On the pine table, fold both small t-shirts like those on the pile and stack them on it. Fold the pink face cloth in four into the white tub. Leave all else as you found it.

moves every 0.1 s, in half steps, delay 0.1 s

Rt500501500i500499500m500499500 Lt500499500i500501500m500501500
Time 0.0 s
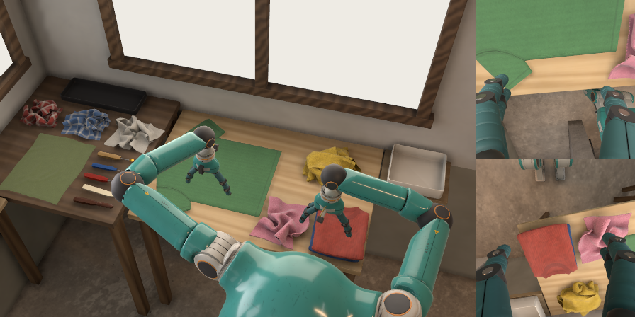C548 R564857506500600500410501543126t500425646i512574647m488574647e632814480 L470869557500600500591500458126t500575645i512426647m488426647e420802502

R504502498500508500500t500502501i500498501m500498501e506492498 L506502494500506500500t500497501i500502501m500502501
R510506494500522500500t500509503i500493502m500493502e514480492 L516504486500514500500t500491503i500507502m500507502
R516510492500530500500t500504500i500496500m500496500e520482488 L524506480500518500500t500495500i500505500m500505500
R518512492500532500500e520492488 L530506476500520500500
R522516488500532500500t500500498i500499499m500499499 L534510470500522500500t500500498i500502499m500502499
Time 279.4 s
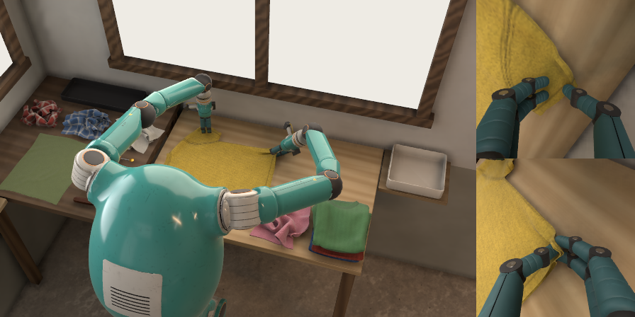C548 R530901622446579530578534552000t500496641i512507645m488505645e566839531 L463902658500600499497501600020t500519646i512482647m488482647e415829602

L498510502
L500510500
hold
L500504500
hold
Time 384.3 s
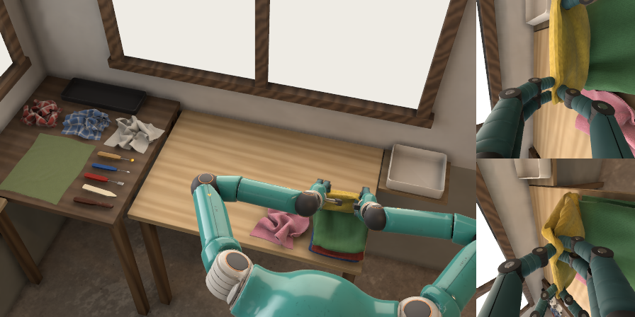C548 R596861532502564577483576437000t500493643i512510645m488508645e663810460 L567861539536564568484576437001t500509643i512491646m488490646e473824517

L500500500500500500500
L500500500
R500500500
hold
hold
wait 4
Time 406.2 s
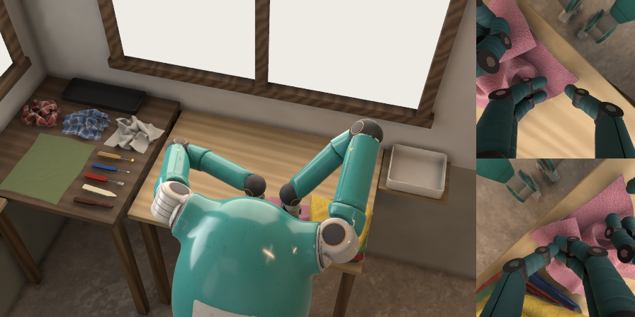C548 R537897522500600500443500582000t500497644i512505646m488503646e589786535 L513899533506600502407507464025t500522646i512479646m488480646e446844573

hold
R502494502500500500500t500499500i500499500m500499500 L500500500500500500500t500504500i500496500m500496500
R504476504t500497500i500501500m500502500 L502498498500504500500
R506458508500498500500t500493500i500504500m500506500 L502498498500508502500t500504500i500496500m500496500
R510446510t500488501i500509500m500512501 L502500498500508502500
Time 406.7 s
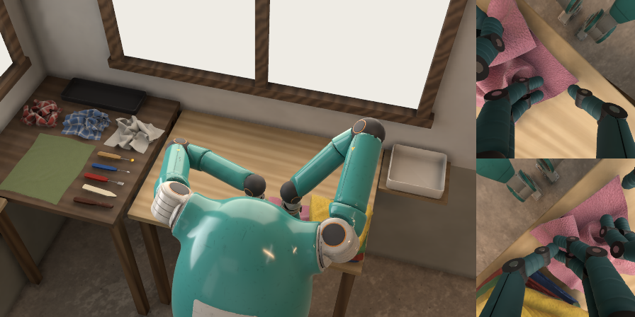C548 R538892523500600501443499582000t500494644i512505646m488504646e591782533 L513899533506600501406506467036t500527646i512474646m488474647e447844573

R512444512498498500500t500492502i500506501m500508501 L502500498500508502500t500503500i500497500m500497500
R514450512t500491501i500509501m500509501 L502500498500508502500
R518458512500498500500e522460466 L502500498500508500500t500503500i500497500m500497500
R520462512t500494500i500507500m500506500e522470468 L502500498500508500500
R520464512500498498500e526476470 L504500498500506502500
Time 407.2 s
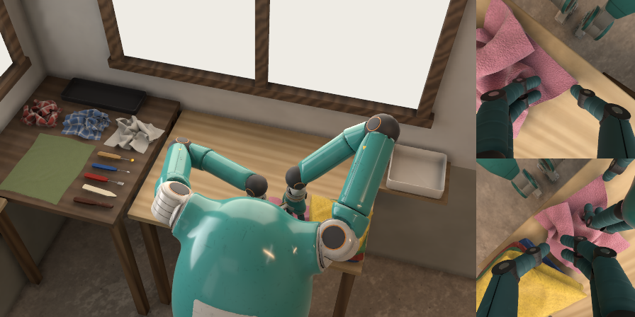C548 R542880526499600500441499581016t500482645i512515647m488516647e596772525 L514899532506600501404506473042t500530646i512471646m488471647e448844573

R518468512t500495500i500506500m500506500e524482474 L506502496
R516478506t500496500i500505500e518490480 L504506494
Rt500495500i500506500m500506500e510492488 L504506496
Rt500496500 L504508496
Rt500495500i500505500m500505500 L502510498
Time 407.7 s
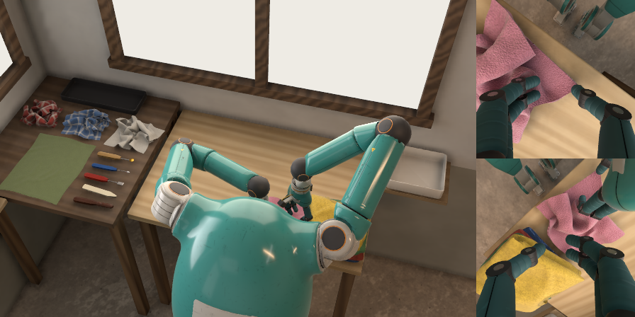C548 R545874528500600500441500581030t500476646i512523647m488523647e602768519 L515900531505600501403505475044t500531646i512470646m488470647e450844573

Rt500495500i500504500m500505500 L502510500
Rt500495500i500505500m500505500 L500514500
L500514500
R500500502 L498514500
L498512500
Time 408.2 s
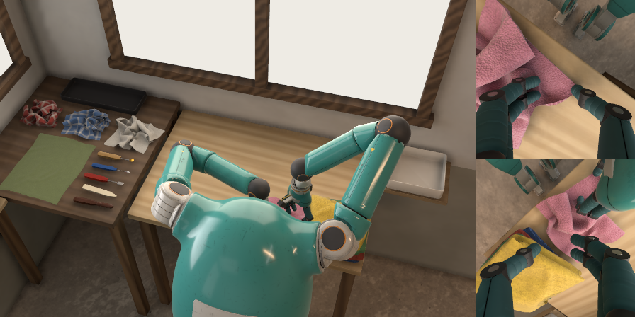C548 R545874528500600500441500581042t500470646i512529647m488529647e602768519 L516902531505600501403505475043t500531646i512471646m488471646e450846572

hold
Li500499501
R500500500
L498510502500500502500m500499501
Li500499502
Lm500498501
L498510500500500502500
L498510500502500498500
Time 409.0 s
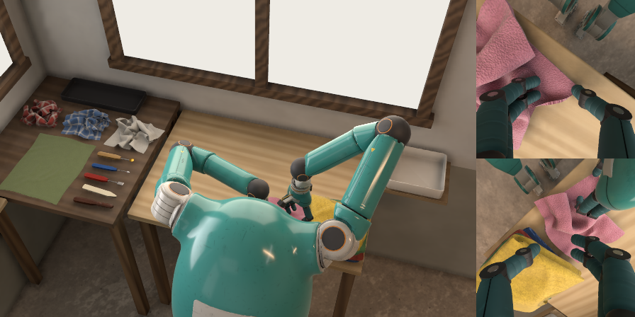C548 R545874528500600500441500581043t500469646i512530647m488530647e602768519 L516902531506600501403506475043t500531646i512471646m488471646e449846572

L498510502502500494500t500499499i500498501
L500510502502500492500
L502512502502500492500t500498500i500501500m500501500
L502512502502500494500t500495499i500504499m500504499
L504512502t500490499i500507499m500508499
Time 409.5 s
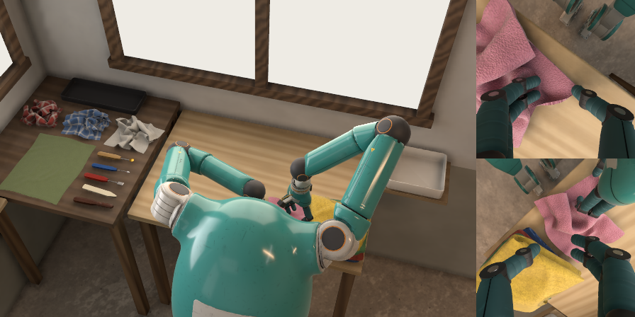C548 R545874528500600500441500581043t500469646i512530647m488530647e601768519 L516902531512599503404512475044t500531645i512471647m488470647e446847572

L504512502t500484497i500512497m500512497
L504510502500500496500t500481495i500516496m500515496
Lt500486496i500514497m500513497
L500506500502500498500t500494499i500509499m500508499
L500506500t500501502i500503501m500502501
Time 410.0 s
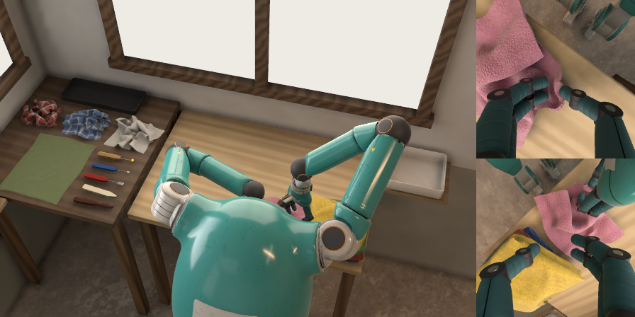C548 R545874528500600500441500581043t500469646i512530647m488530647e602768519 L517903532515599503404515475010t500512640i512484643m488485643e446847572

L500506500500500500500t500503503i500500502
L500506500t500505503i500497502m500497502
L500506500500500498500t500508504i500494503m500494503
Lt500509503i500492503m500493502
Lt500509503i500491503m500493502
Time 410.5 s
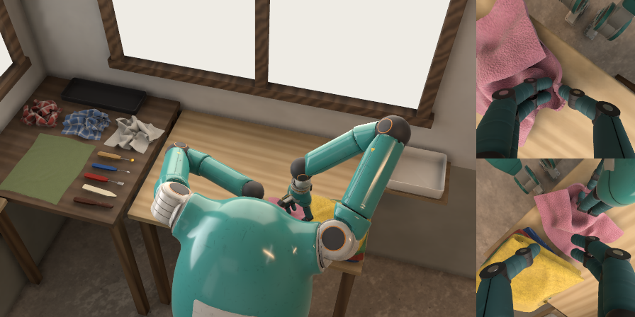C548 R545874528500600500441500581043t500469646i512530647m488530647e602768519 L517903532516599504405517475009t500513642i512487643m488486645e445847571

L500508500t500510503i500491503m500494501
Lt500511503i500492503m500495501
Lt500511504i500493503m500496502
Lt500512504i500493503
Lt500512504
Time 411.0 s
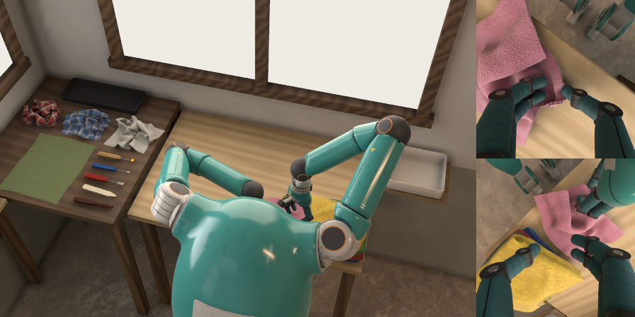C548 R545874528500600500441500581043t500469646i512530647m488530647e602768519 L518903532517598504405518476023t500518644i512479647m488477647e445847571

Lt500512504
Lt500513504m500501500
L498512500500500500500t500505502i500501500m500503499
Lt500499500i500505498m500506498
L498512500t500494498i500508497m500508497
L500512502500500498500t500490497i500511497m500511497
L502510502t500487495i500513496m500512496
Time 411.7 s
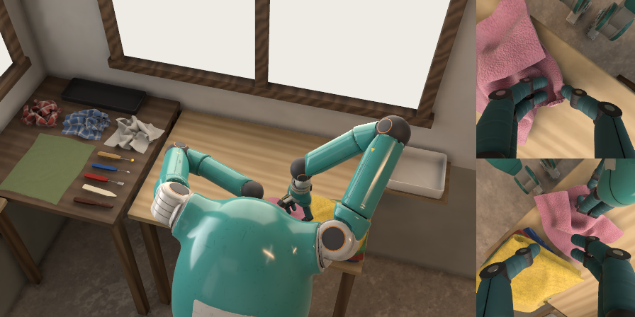C548 R545874528500600500441500581043t500469646i512530647m488530647e602768519 L518903532518598504405519476012t500513642i512483645m488483645e445848571

L500508500502500498500t500488495i500513496m500512496
L500508500t500490496i500511497m500511496
L500506500500500498500t500493498m500508497
L502506500t500491496i500510497m500510496
L502506500500500498500t500489495i500511496m500511496
